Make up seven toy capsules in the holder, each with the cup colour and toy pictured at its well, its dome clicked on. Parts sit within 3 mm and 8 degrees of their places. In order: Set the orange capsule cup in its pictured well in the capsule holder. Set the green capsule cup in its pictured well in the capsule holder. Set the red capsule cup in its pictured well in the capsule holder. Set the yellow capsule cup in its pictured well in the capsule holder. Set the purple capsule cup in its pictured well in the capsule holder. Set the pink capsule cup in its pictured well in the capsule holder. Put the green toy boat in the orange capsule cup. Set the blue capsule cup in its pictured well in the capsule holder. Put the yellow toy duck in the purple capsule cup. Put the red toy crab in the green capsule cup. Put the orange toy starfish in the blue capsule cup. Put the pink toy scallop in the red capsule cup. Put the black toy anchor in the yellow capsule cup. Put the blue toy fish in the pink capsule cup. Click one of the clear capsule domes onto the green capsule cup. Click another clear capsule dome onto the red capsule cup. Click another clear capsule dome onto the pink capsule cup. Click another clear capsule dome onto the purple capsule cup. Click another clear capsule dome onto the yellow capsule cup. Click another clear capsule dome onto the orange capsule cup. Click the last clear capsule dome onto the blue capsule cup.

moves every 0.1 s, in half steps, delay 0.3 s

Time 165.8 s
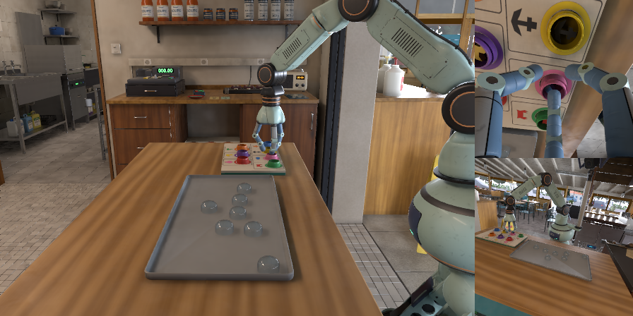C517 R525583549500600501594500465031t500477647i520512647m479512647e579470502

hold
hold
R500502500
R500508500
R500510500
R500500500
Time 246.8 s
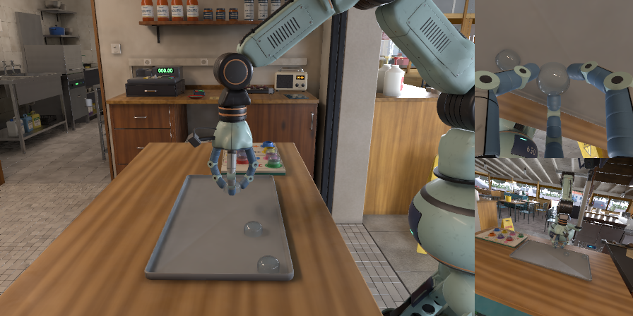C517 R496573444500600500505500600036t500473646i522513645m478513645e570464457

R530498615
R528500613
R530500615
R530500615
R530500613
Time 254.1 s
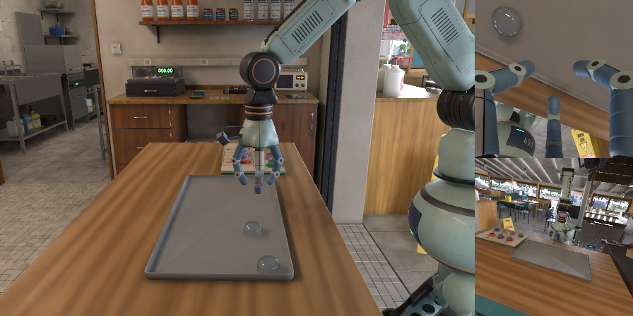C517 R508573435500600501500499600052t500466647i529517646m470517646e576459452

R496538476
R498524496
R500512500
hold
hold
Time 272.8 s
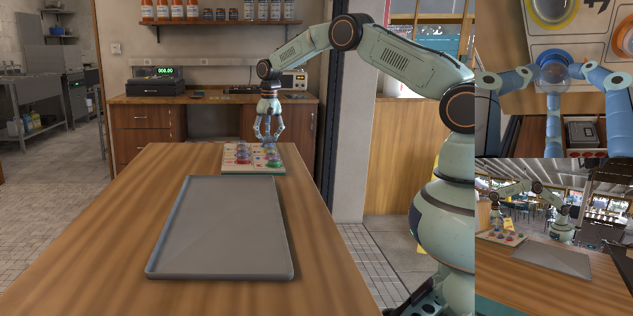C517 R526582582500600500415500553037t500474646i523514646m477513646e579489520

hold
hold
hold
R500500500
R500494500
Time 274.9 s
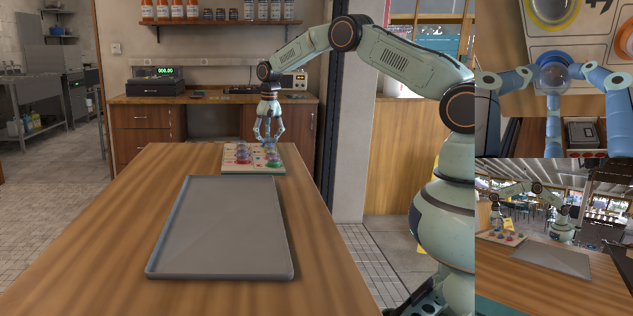C517 R526583582500600500415500553037t500474646i523514646m477513647e579490520

hold
R500496500
R500492500
R500484500
R500480500
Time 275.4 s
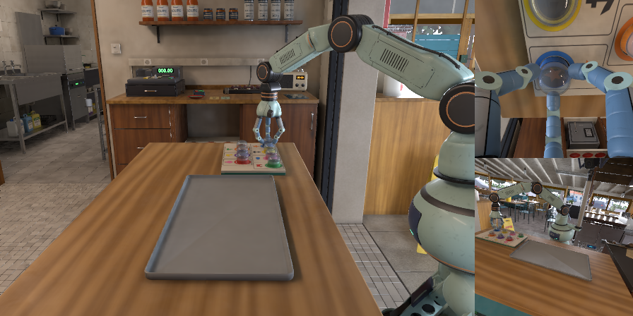C517 R526583582500600500415500553037t500474646i523514646m477512646e579489520

R500486500
hold
hold
R500482500
R500466494
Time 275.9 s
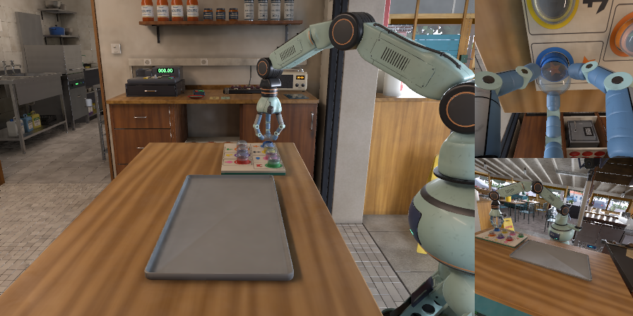C517 R526580582500600500415500553037t500474646i523514646m477512646e580488520

R495466468
R489476438
R482484406
R478494386i494496498m508498498
R476498378
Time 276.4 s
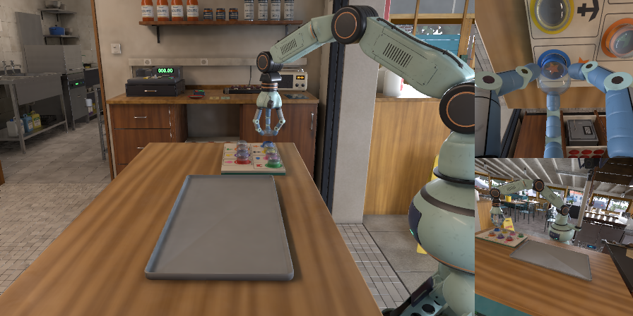C517 R525574576500600500415500553037t500474646i523514646m477512646e580481515

R476500376
R478500376
R478500376
R476500376
R476500376
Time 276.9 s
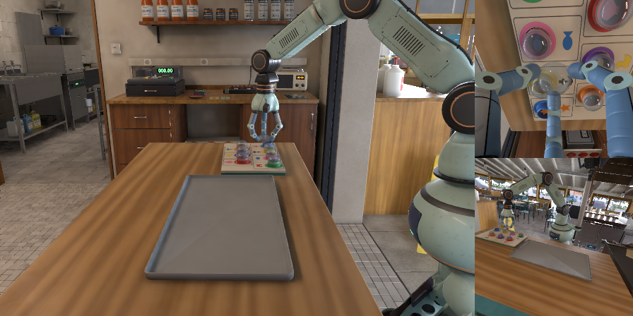C517 R519573543500600501415500553037t500474646i524513646m478513647e580467497

R476502376m507496497
R476502376
R476508380
R478518384
R484542414
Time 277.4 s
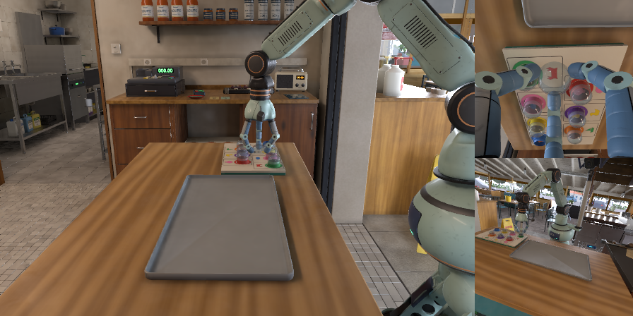C517 R513573509500600501415500553037t500474646i524513646m478513646e579460482

R491562448
R494562478
R498548494
R500526502
R502512502
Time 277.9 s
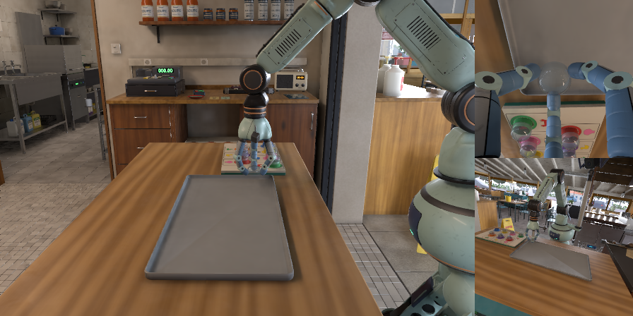C517 R509585489501600501415500553037t500474646i524513646m478513646e573464475

hold
hold
hold
R500508500
R500514500t500503499i495498498m505497498
R500510500t500501500i498499500m502499500
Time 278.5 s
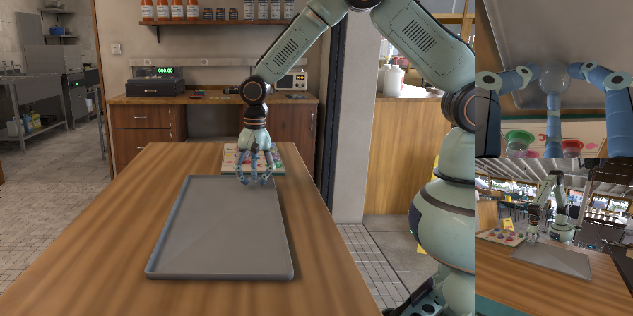C517 R509588490500600501415500553037t500474646i524513646m478513646e571466476

R500504500t500499500i501501500m499501500
Rt500497500i503502500m497502500
Rt500496500i503502500m497502500
hold
Rt500497500i501500500m498501500
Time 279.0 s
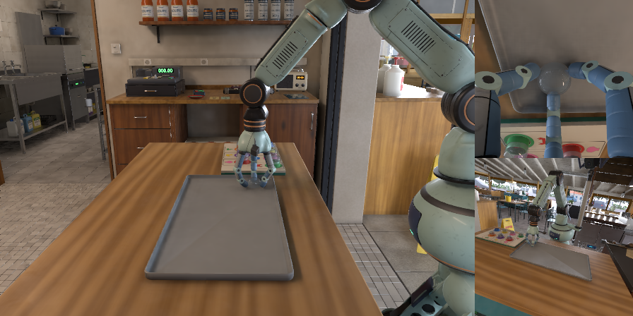C517 R509590490500600501415500553039t500473647i525514647m476513647e570466476

hold
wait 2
R500484500
R502466502t500505500i496498500m504498500
R504438512
R507422528i496498500
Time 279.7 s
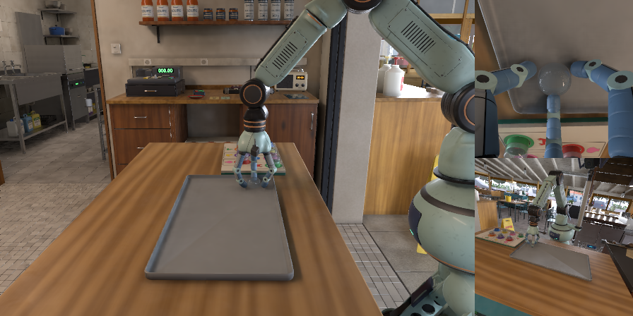C517 R509589490500600501415500553046t500468646i527515646m473515646e571466476

R511434562t500503499i496498499m504498499
R518460594t500499500i500501500m501500500
R520482612t500503499i496498499m504498499
R520494618t500505499i494497498m506496498
R522500620502500500500
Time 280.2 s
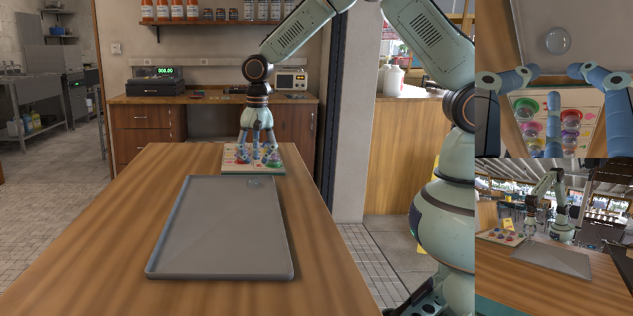C517 R512574502500600500415500553035t500474646i522513646m478513646e579460479

R522500620t500498501i502501501m497501501
R522500620m495503502
R522500620
R522500620
R522500620
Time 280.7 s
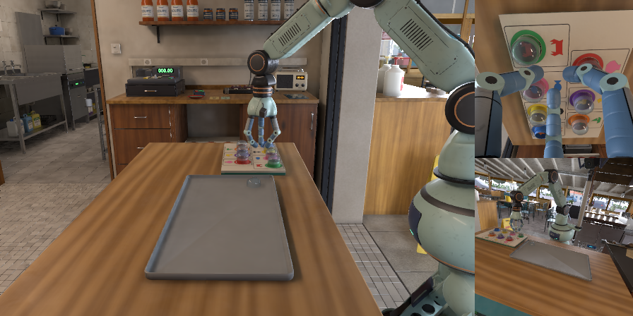C517 R517573535500600500415500553031t500475646i520512646m480511646e580465493

R522500618
R522502616
R522514612
R518528600
R511534566
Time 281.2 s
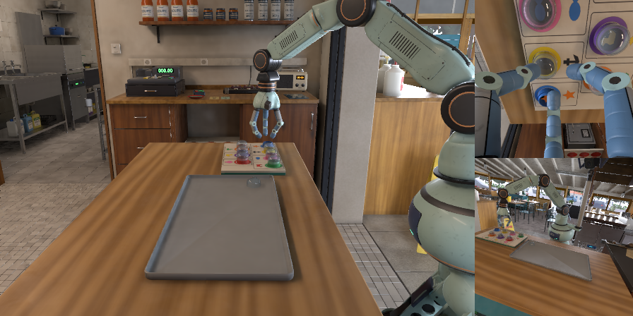C517 R523573567500600500415500553035t500474647i522513646m478513647e580476510

R505532532
R500522508
R500512500
hold
hold
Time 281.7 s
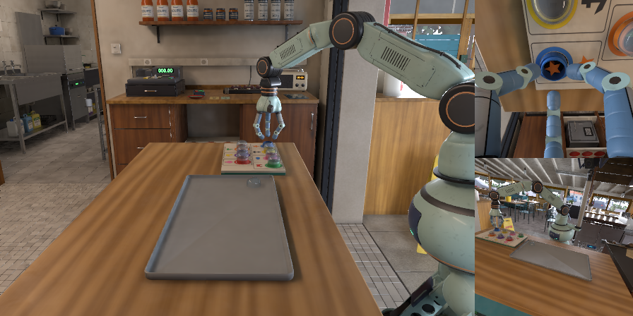C517 R526580582500600500415500553035t500474647i522513646m478513647e580488519

hold
R500500490t500502499i498499499m503499499
R500500480t500505498i494496497m507496497
R499500474t500501500i499499500m502499500
R500502476t500503500i496497499m504497499
R500512486t500503499i496498499m504498499
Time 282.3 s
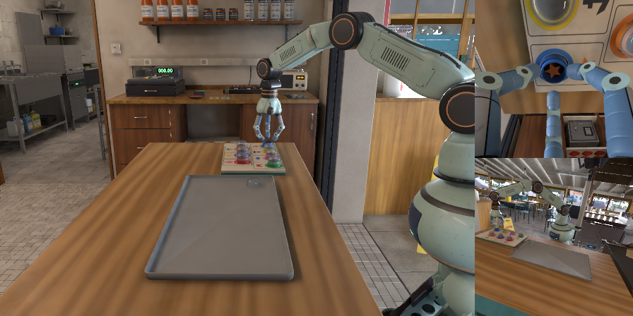C517 R526581581500600501415500553033t500475646i521512646m479512646e580486518

R500524496t500501500i500500501m501500500
R500522500t500498501i503502502m497502502
hold
hold
Rm498501500
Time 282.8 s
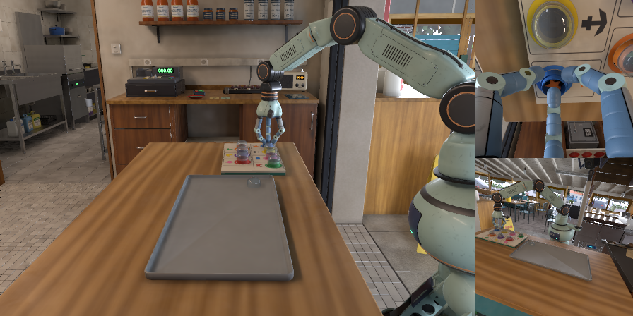C517 R526584577500600501415500553024t500479645i517510645m484510645e579485517

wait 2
R500502500
R500506500
R500510500
hold
R500500500
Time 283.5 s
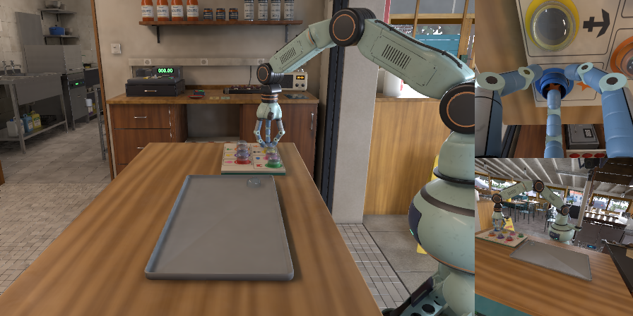C517 R526585577500600501415500553031t500476646i520511647m480512647e579486517

hold
R500500500
hold
Rm500500501
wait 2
R498502498498500500500
R498502496
R498502496498500500500m499500500
R498500498
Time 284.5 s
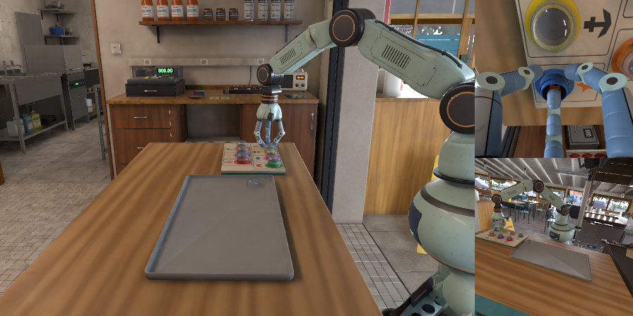C517 R526585577500600500415500553030t500476647i520511647m480512647e579486517

R500488500
R500476504t500497500i503502500m497502500
R502480514
R502492520
R500498514
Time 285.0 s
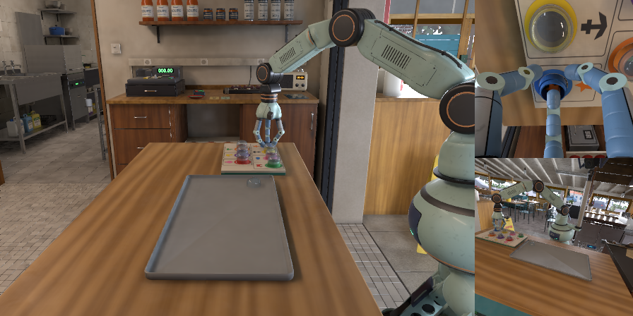C517 R526582577500600500415500553032t500476647i520512647m479512647e579485517

hold
R500500500
hold
R500496500t500493500i506504500m494504500
R500482496
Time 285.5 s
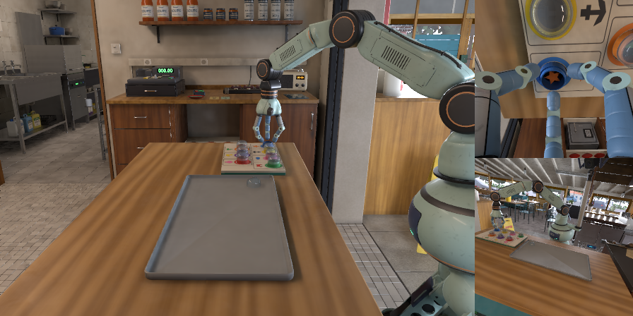C517 R526581579500600499415500553037t500473647i523513647m477513647e579487518

R498468482i506503500
R489460446500502500500
R482462412500506500500
R480478390498508500500
R478492380498508500500
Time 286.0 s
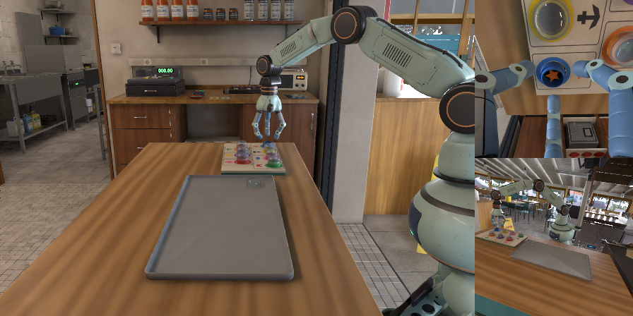C517 R525576574500600500416500554051t500467647i529517647m471517647e580481514

R476498380500508500500
R476500376500508500500
R476500376498508500500
R478500378498508500500
R478500378498508500500
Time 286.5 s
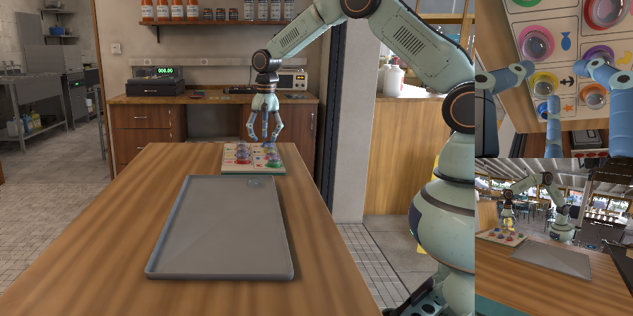C517 R519573543499600500420499560051t500466647i530517647m471517647e580466497

R476500380498508500500
R476500380498508498500
R476504380498506500500
R480520388498506500500
R482534408498508500500
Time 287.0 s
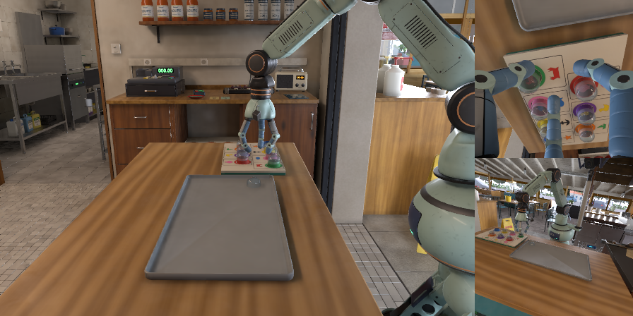C517 R513572510500600500425500566051t500466647i530517647m471517647e579460482

R489540444
R496536480498502500500
R500524496
R500512500
hold
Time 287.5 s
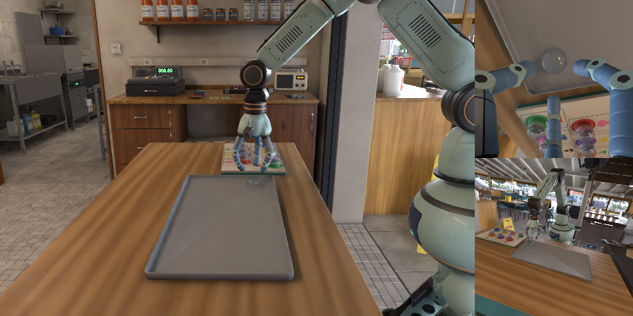C517 R509580490500600500428500569052t500466647i530517647m471517647e576461475

hold
R500502502
R500520502
R500536500t500501500i498499500m501499500
R500538500t500504499i494497498m506497498
R500530500t500501500i499500500m501499500
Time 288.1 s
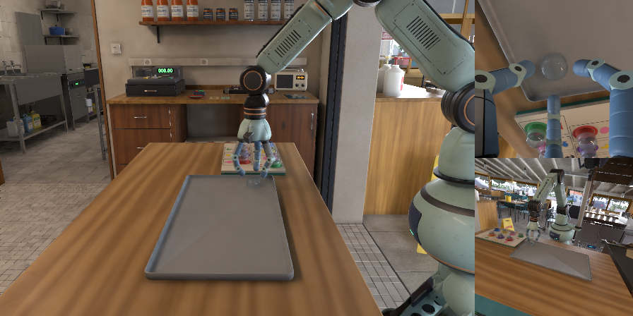C517 R509583490500600499428500570052t500466647i530517647m471517647e573463476

R500516500t500504499i495498499m505497499
Rt500500501i501501501m499501501
hold
Rt500504501i497498501m503498501
Rt500505500i496497500
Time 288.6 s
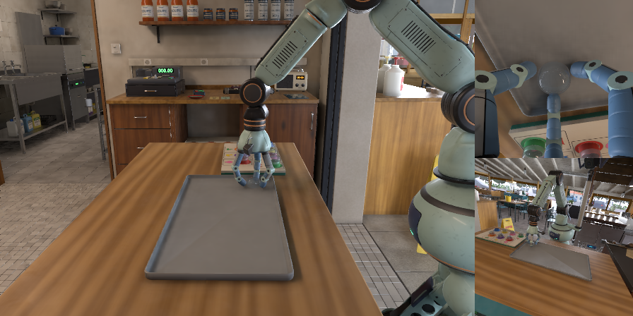C517 R509590490500600499428500570045t500469646i526515646m474515646e570466476

Rt500506500i495497500m505497500
Rt500502499i498499499m502499499
Rt500504499i495497498m505497498
Rt500506498i492495497m508495497
Rt500506498m507496497
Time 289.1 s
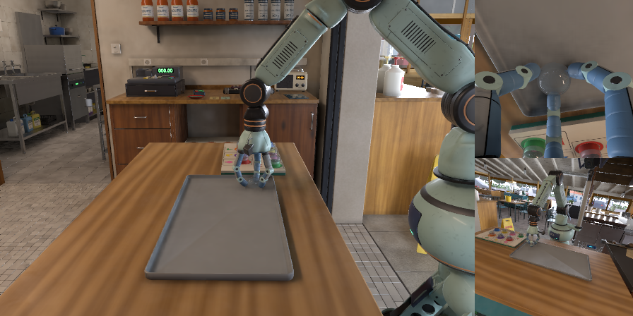C517 R509590490500600499428500570037t500474647i523514647m477514647e570466476

Rm507496497
Rt500506498
hold
hold
R500484500
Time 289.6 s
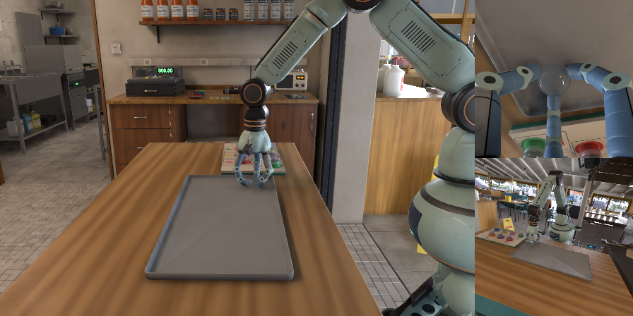C517 R509590490500600499428500570035t500474647i522513647m478513646e570466476

R500462502
R502436512
R507422530
R513434564
R518460596
R520482612
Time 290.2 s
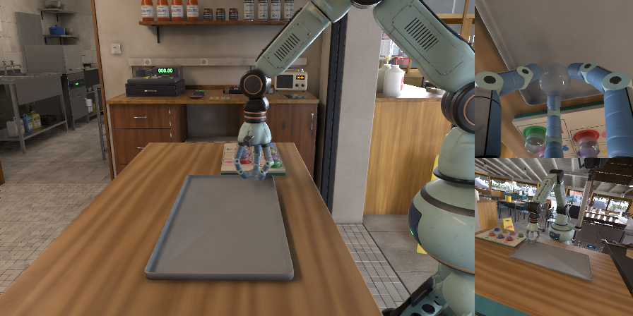C517 R509580492499600499428500570035t500474647i522513647m478513646e576461476

R522496616502500500500
R522500616
R522500616
R522500618
R522500618
